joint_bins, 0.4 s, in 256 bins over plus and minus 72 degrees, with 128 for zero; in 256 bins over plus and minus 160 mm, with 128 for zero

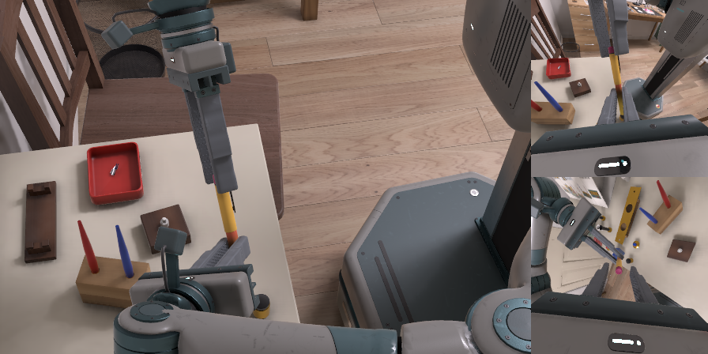R joints 96 8 -74 83 -74 71 -112, 595 200 1026, -5 62 -78, 12 -77 -62, 50. L joints 100 48 -103 71 153 -97 103, 593 262 958, -44 -70 -56, -90 32 30, 13. Torso joints 558. Base. Camera 681 789 1787, -15 -60 -79, -97 24 0

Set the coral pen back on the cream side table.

131 142 132 135 134 139 125 99 133 129 126 140 119 136 134 0 128 128 128 128
